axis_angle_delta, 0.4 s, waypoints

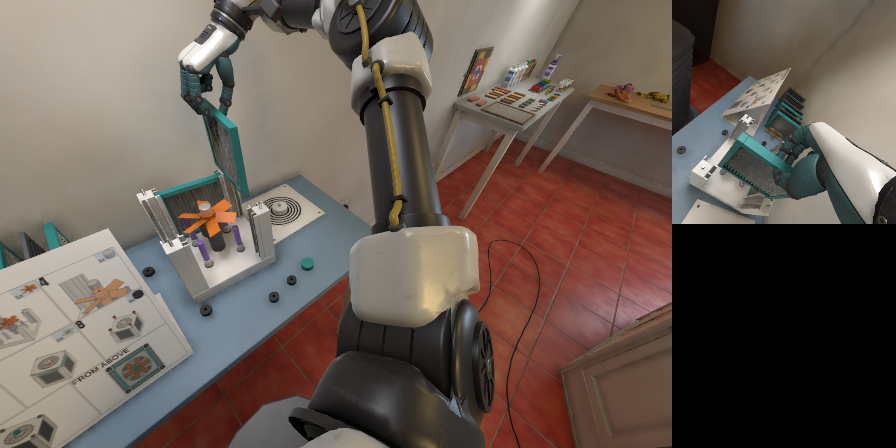R 499 -449 390, 0 2 -100, 38 93 2, 10, tips 16 37 123, 23 62 124, 4 62 124, -10 40 66, -21 39 60. Base. Head -64 42. Camera 77 -80 610, 26 -66 -70, -89 -44 9

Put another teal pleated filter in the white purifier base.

position: -0.9 -0.6 -2.5; rotation: 0.06 0.02 1.00 2.4; gripper: 0.0; thumb: 0.1 1.5 -0.6; index: -0.1 -0.8 -0.3; middle: 0.1 -0.7 -0.3; little: 0.0 0.0 0.0
base: 0.0 0.0 0.0
head: 0.1 0.0
